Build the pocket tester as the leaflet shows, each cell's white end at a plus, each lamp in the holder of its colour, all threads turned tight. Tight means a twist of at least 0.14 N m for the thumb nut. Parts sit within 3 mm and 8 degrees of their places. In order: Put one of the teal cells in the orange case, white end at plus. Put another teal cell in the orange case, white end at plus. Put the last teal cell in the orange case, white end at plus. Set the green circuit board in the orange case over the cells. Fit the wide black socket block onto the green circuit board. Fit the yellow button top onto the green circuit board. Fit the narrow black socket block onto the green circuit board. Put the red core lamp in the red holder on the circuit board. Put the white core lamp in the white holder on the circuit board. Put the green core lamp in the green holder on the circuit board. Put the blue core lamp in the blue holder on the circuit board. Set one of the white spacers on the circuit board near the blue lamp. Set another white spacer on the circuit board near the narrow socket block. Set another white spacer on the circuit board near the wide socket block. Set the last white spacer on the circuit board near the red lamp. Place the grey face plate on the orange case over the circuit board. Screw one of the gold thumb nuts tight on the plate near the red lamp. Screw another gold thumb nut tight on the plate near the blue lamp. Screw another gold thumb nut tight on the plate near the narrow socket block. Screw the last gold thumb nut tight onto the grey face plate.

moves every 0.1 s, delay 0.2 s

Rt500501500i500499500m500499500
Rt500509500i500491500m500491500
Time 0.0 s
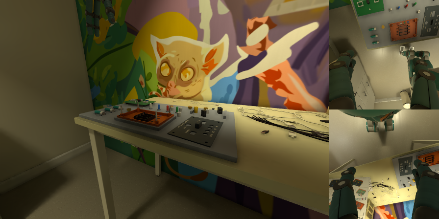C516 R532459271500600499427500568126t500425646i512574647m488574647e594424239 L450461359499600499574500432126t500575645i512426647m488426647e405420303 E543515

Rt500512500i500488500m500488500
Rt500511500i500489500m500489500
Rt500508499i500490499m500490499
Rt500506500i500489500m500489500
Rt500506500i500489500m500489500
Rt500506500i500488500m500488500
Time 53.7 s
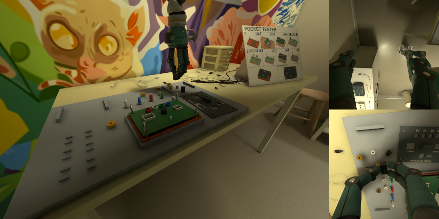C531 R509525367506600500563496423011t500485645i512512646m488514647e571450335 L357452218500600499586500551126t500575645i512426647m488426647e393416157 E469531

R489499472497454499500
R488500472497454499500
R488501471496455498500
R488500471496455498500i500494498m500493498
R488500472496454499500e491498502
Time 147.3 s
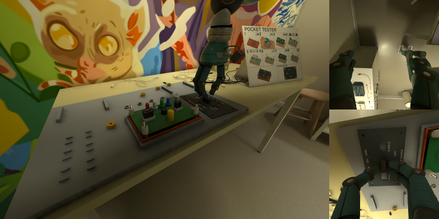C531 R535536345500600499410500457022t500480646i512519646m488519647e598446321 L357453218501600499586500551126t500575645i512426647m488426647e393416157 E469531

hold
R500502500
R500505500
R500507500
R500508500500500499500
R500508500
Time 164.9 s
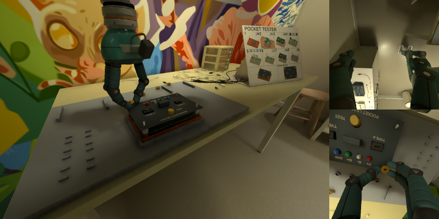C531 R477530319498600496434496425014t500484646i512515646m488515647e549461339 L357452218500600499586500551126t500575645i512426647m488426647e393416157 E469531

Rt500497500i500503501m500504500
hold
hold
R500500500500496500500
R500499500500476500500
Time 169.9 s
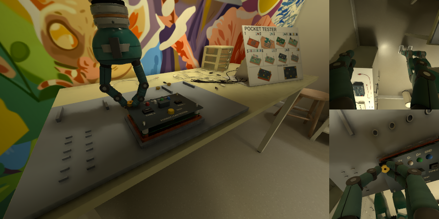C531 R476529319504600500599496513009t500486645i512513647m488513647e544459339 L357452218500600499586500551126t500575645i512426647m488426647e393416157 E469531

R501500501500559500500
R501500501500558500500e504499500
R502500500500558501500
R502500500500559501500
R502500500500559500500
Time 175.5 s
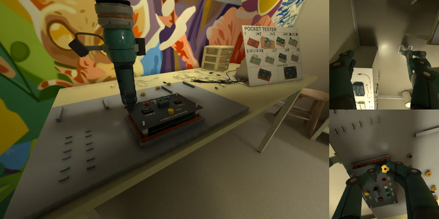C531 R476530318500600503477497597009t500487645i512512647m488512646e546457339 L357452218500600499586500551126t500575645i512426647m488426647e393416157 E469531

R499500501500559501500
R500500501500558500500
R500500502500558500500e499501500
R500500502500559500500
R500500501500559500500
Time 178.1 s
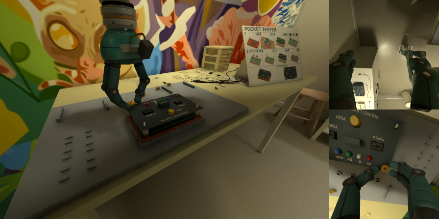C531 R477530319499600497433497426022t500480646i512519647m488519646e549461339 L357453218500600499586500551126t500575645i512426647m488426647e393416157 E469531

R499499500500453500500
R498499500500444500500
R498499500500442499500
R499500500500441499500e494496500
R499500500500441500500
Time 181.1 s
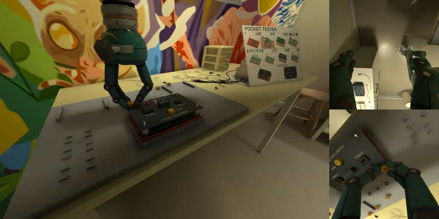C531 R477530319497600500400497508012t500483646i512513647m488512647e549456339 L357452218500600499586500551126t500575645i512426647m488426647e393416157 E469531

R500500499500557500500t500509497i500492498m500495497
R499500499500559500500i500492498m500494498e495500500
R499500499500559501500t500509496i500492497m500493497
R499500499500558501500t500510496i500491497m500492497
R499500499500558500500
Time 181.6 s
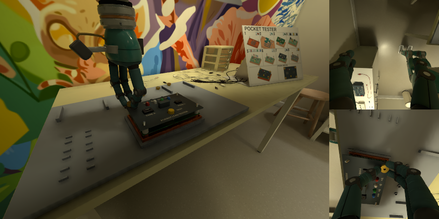C531 R477530318499600503437497578010t500485645i512511647m488512646e547457339 L357452218500600499586500551126t500575645i512426647m488426647e393416157 E469531

R498499500500559500500e495500500
R498499500500559501500
R498500500500559501500
R499500501500559500500
R499499501500559500500e498500500
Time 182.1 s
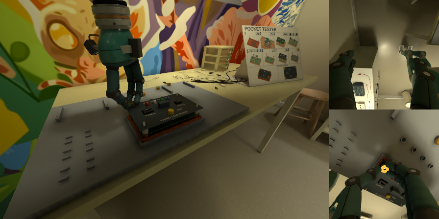C531 R476530318502600503542496591009t500485645i512511647m488512646e545458339 L357452218500600499586500551126t500575645i512426647m488426647e393416157 E469531

R499500501500559501500
R500500501500558501500
R500499501500558500500
R500499502500559500500e502500500
R501500501500559500500
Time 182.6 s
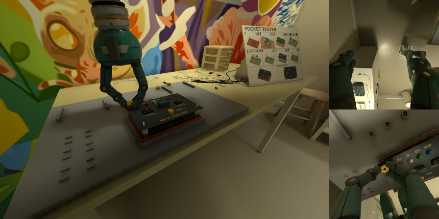C531 R476530319504600500600496501009t500485645i512511647m488511646e544460339 L357452218500600499586500551126t500575645i512426647m488426647e393416157 E469531

R501500501500559500500
R501500501500559500500
R501499501500558501500e505499500
R502499501500558501500
R502499501500559500500
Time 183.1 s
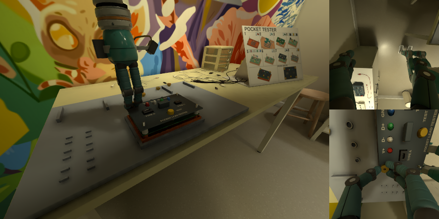C531 R476530319502600496534496406009t500485645i512511647m488511646e547461339 L357453218500600499586500551126t500575645i512426647m488426647e393416157 E469531

R501500500500559500500
R501500500500555500500t500507497i500494498m500494498
R501499500500534500500t500503499i500498499m500498499e502498500
Rt500499500i500501500m500501500
R500499500500502500500t500498500i500502500m500502500
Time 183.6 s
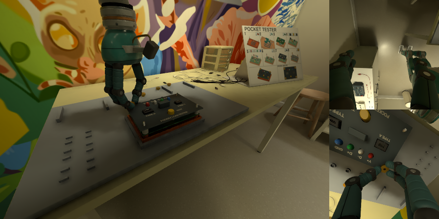C531 R477530319499600497436497423009t500485645i512511647m488512646e549462339 L357453218501600499586500551126t500575645i512426647m488426647e393416157 E469531

Rt500497500i500503500m500503500
Rt500496500i500504500m500504500
Rt500496500i500507499m500505500
Rt500498500i500505499
hold
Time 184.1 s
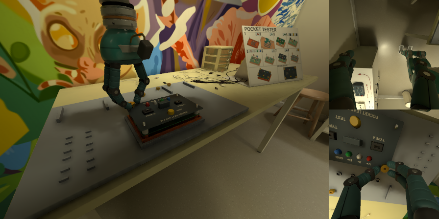C531 R477530319499600497433497426016t500482645i512515647m488515647e549462339 L357453218500600499586500551126t500575645i512426647m488426647e393416157 E469531

Ri500501500
R500500500500496500500
R500500500500475500500
R499499500500453500500
R499499500500443500500
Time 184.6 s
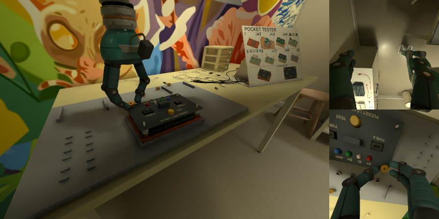C531 R477530319499600497435497424023t500480645i512520646m488519647e549462339 L357453218500600499586500551126t500575645i512426647m488426647e393416157 E469531

R499499500500441499500e494496500
R499499500501441499500
R499500500500442500500
R499500499500442500500
R499500499500441500500
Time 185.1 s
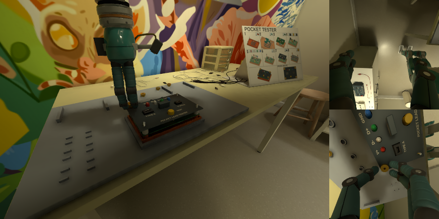C531 R476529319502600497530496405023t500480645i512520646m488519647e547461339 L357453218500600499586500551126t500575645i512426647m488426647e393416156 E469531

R499500499500441499500e495496500
R499500499500442499500
R499500499500442500500
R500500499500441500500
R501500499500441500500e500496500
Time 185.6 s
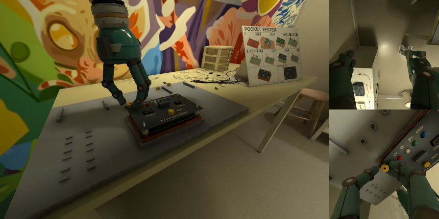C531 R476530319505600500600495496023t500480645i512520646m488519647e544460339 L357453218501600499586500551126t500575645i512426647m488426647e393416157 E469531

R501500498500441500500
R501500499500441500500
R501500500500442499500
R501500500500442499500e502495500
R501500499500441500500
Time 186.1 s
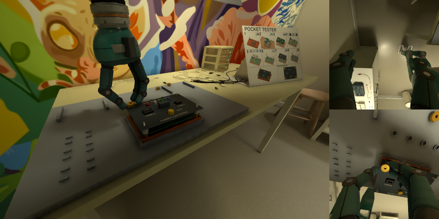C531 R476529318502600503546496589023t500480645i512520646m488519647e545459339 L357453218500600499586500551126t500575645i512426647m488426647e393416157 E469531

R502500500500441500500
R502501501500442500500
R501500501500442499500
R501500500500441499500t500504500i500496500m500495500e503496500
R500501501500441500500t500505500
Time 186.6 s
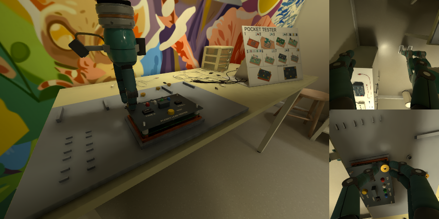C531 R477530318499600503450497587023t500480645i512520646m488519647e547458339 L357453218500600499586500551126t500575645i512426647m488426647e393416157 E469531

R501501501500445500500t500505500i500495500m500495500
R500500501500466500500t500505500i500495500m500494500
Rt500505500i500495500m500499500
Rt500499500i500495500
Rt500504498i500498499m500496498
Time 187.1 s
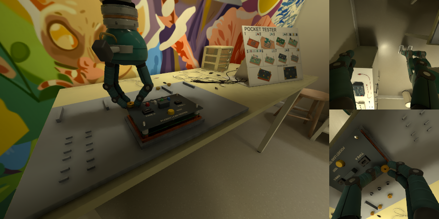C531 R477530319497600500400497507012t500485646i512514647m488514647e549457339 L357453218500600499586500551126t500575645i512426647m488426647e393416157 E469531

R500501500500504500500t500508496i500497498m500493497
R500501499500523500500t500509497i500497498m500492498
R500500499500544500500i500496498m500493498e496499500
R499500499500554500500
R499500499500556500500t500508496i500495498m500492497
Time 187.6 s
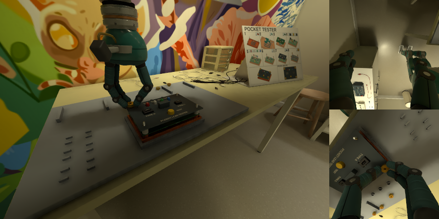C531 R477530319497600501403497522010t500485645i512513646m488513647e549457339 L357453218500600499586500551126t500575645i512426647m488426647e393416157 E469531

R499500499500556501500t500509496
R499501499500556501500t500510495i500495498m500491496e496501500
R499501500500556501500t500510496
R498500500500556500500
R499500500500556500500m500491497
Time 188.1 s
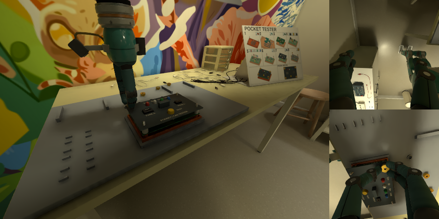C531 R476529318500600504481496598008t500487645i512512646m488513646e546457339 L357452218500600499586500551126t500575645i512426647m488426647e393416157 E469531

R499501501500556501500e498501500
R499501501500556501500
R499501501500556500500
R500501502500556500500
R500501502500556501500e501501500
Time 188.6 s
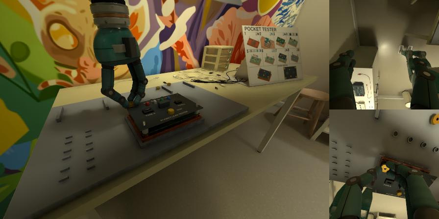C531 R476529318503600503577496564007t500487644i512512645m488512646e544459339 L357452218500600499586500552126t500575645i512426647m488426647e393416157 E469531

R500501501500556501500
R501501501500556500500t500508497i500496499
R501501501500556500500t500505498i500497499m500493497
R501501501500556500500t500503499i500499500m500495498e504500500
R501501501500555500500
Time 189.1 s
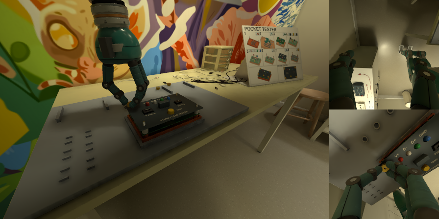C531 R476529319504600499596496473007t500487644i512512645m488512646e544460339 L357452218500600499586500551126t500575645i512426647m488426647e393416157 E469531

R501501501500552501500t500503499m500497499
R501500500500532501500t500501500i500499500m500499500
R501500500500511500500t500499500i500501500m500501500
Rt500499500i500502500m500502500
Rt500497500i500504500m500503500
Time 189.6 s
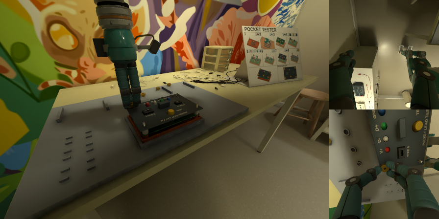C531 R476530319502600497537497407010t500485645i512512646m488513647e547461339 L357453218500600499586500551126t500575645i512426647m488426647e393416157 E469531

Rt500497500i500505500m500503500
Rt500497499
Rm500503499
Rt500499500i500502501m500503500
Rt500499501i500502501
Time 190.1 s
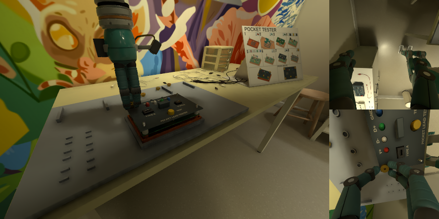C531 R476530319502600497537496407017t500482645i512516646m488516647e547461339 L357453218500600499586500551126t500575645i512426647m488426647e393416157 E469531

R499500500500497500500t500499501
R499499500500478500500
R499498500500458500500i500501500
R499499499500450500500
R499500499500449499500e495496500
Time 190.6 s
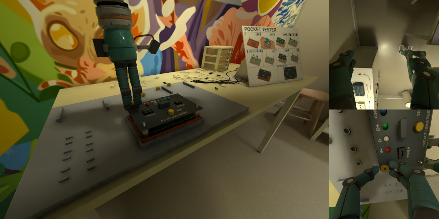C531 R476530319503600497557496418021t500480646i512518646m488519647e546461339 L357453218500600499586500551126t500575645i512426647m488426647e393416157 E469531

R500501499500449499500
R500500499500448500500
R500501499500448500500
R500500499500449499500
R500500498500449499500e498495500
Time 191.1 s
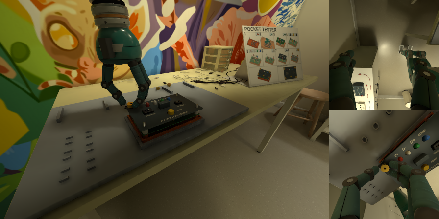C531 R476530319504600500600496502022t500480646i512519646m488519647e544460339 L357453218500600499586500551126t500575645i512426647m488426647e393416157 E469531

R500501499500448500500
R501501500500448500500
R501501499500452500500
R501501499500471500500
R500501500500490500500
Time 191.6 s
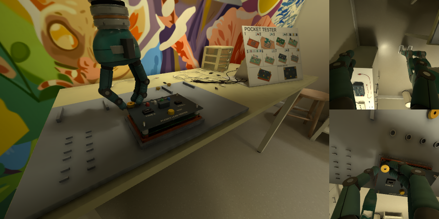C531 R476530318503600503561496579022t500480646i512519646m488519647e544459339 L357453218500600499586500551126t500575645i512426647m488426647e393416157 E469531

hold
R500500500
hold
hold
R501501500499501499500
Rt500504500i500496500m500496500
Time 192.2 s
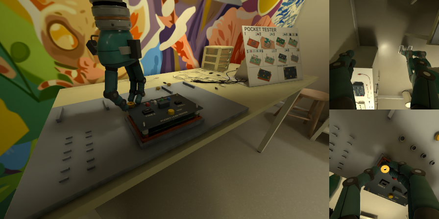C531 R476530318502600504539496592022t500480646i512519646m488519647e545459339 L357453218500600499586500551126t500575645i512426647m488426647e393416157 E469531

Rt500505500i500495500m500495500
Rt500505500m500495500
Rt500505500i500495500m500495500
Rt500500499i500499500m500495500
Rm500497500
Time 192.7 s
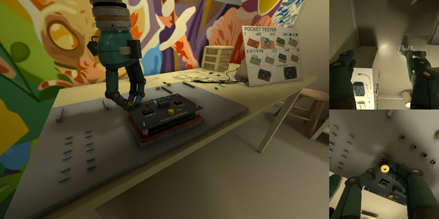C531 R476530318503600503540496592013t500485646i512515647m488514647e545459339 L357453218500600499586500551126t500575645i512426647m488426647e393416157 E469531

Rt500510496i500493497m500494497
Rt500518493i500487495m500488495
R500500499500504500500t500518493i500487495m500488495
R500500500500524500500
R499500501500544500500m500488495e498500500
R499500501500553500500
R499500501500555500500i500487495
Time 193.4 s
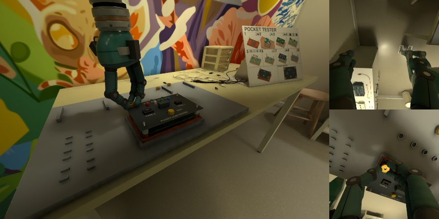C531 R476531318503600502553496584009t500487645i512514646m488512646e545460339 L357453218500600499586500551126t500575645i512426647m488426647e393416157 E469531

R500500501500556500500
R500500501500556500500e501500500
R501500501500556499500
R501500501500555499500t500518491i500485494m500487494
R501500501501555500500t500520490i500484493m500485493
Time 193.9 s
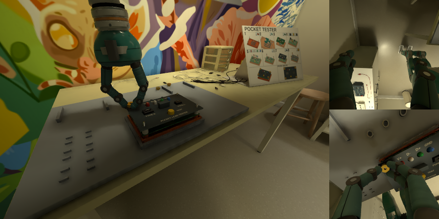C531 R476531318504600499600496497008t500487645i512514646m488511646e544461339 L357453218500600499586500551126t500575645i512426647m488426647e393416157 E469531

R501500501501554500500t500522489i500482492m500485493
R502500501500548500500m500486494e504499500
R501500500500540500500i500486494m500485493
R501500500500532500500
R501500500500526500500
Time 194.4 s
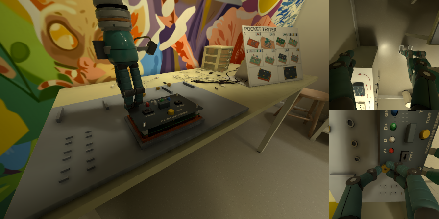C531 R476531319503600496544495411007t500487645i512511645m488511646e546461339 L357453218500600499586500551126t500575645i512426647m488426647e393416156 E469531

R500500500500515500500
hold
hold
R500500499500520499500
R501500500500536499500
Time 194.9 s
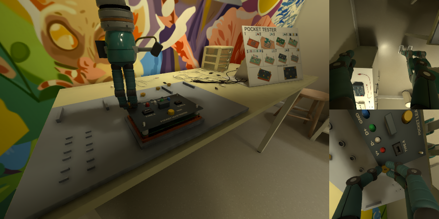C531 R476531319501600496515496401007t500487645i512511645m488512646e547462339 L357453218500600499586500551126t500575645i512426647m488426647e393416156 E469531

R501500500500526500500
Rm500482492
R499500499500502500500
hold
hold
